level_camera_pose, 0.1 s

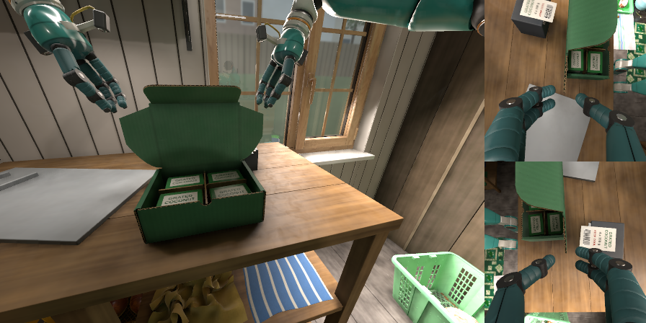R 63 15 424, -37 92 -13, -24 4 97, 30, tips 0 -24 145, 12 23 146, -12 23 146. L -264 18 341, 37 93 7, 25 -3 -97, 30, tips 0 24 145, 12 -23 146, -12 -23 146. Base. Head -11 23. Camera 241, 0 39 92, 100 0 0
R516504356463592487476504597030t500500500i500500500m500500500 L434504335537593507525497403030t500500500i500500500m500500500 B500500500 E500500

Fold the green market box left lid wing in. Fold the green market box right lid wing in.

R514507356464593488475503597023t500504500i500496500m500496500 L436508336537593506523497403022t500496500i500505500m500504500
